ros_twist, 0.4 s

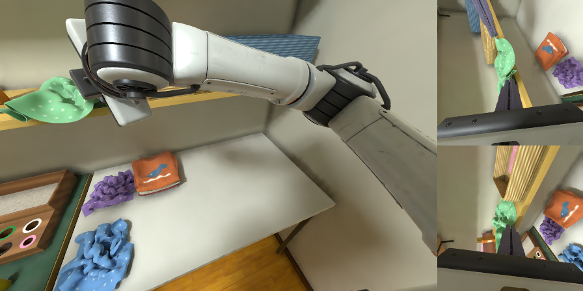R 511 158 1256, 75 52 -40, -34 -21 -92, 2. L 486 360 1255, 80 -46 -39, -37 14 -92, 2. Base. Head -12 40. Camera 153 -18 1376, 75 -16 -64, -21 -98 0

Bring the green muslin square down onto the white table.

right_twist: {linear: {x: -0.057, y: -0.061, z: 0.089}, angular: {x: -0.10, y: 0.25, z: -0.07}}
right_gripper: {position: 0.001}
left_twist: {linear: {x: -0.068, y: -0.011, z: 0.091}, angular: {x: -0.06, y: 0.30, z: 0.09}}
left_gripper: {position: 0.001}
cmd_vel: {linear: {x: 0.000, y: 0.000}, angular: {z: 0.000}}
head: {pan: 0.00, tilt: 0.00}
